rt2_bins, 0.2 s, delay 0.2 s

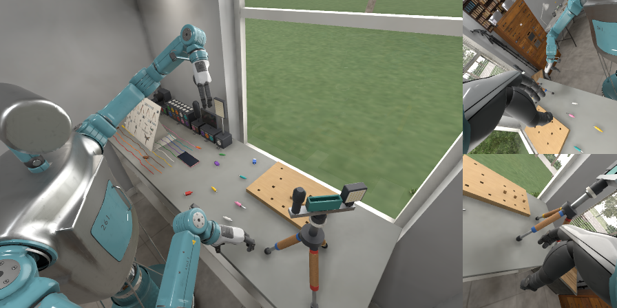R 496 -125 173, 0 0 -100, 100 -9 0, 84, tips 15 -3 124, 24 96 125, 7 96 126. L 483 274 503, 2 -2 -100, -15 99 -2, 36, tips 15 -21 124, 24 -72 125, 6 -72 125. Base. Camera 472 -462 863, 10 76 -65, 98 -18 -6

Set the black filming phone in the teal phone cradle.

0 128 128 128 128 128 128 32 128 128 128 128 128 128 128 128 128 128 128 128 128 128 128 158 128 128 128 128 128 128 128 128 128 128 146 141
